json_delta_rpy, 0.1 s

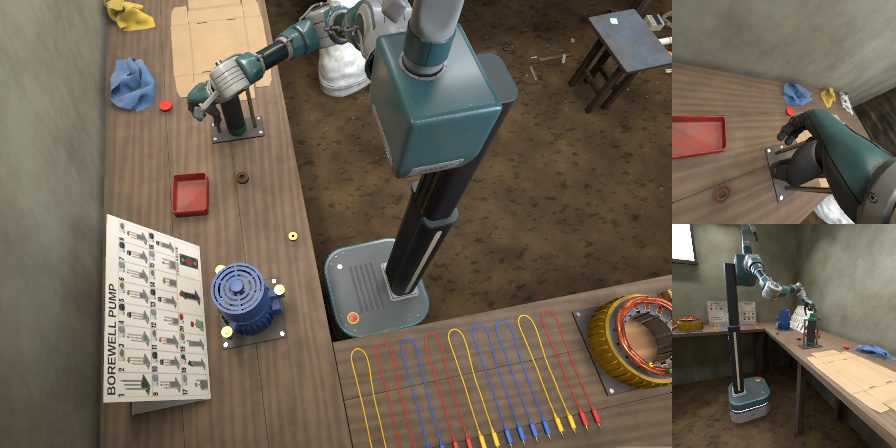R 467 -329 1028, -1 0 -100, 71 -70 -1, 36, tips 14 22 125, 24 72 126, 6 72 125, -10 40 65, -22 39 59. Base. Camera 344 518 2036, -13 -41 -90, -97 23 3

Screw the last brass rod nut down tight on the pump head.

{"arm": {"position": {"x": -8.2, "y": 18.1, "z": -11.1}, "rotation": {"roll": -0.2, "pitch": 0.2, "yaw": 3.8}}}
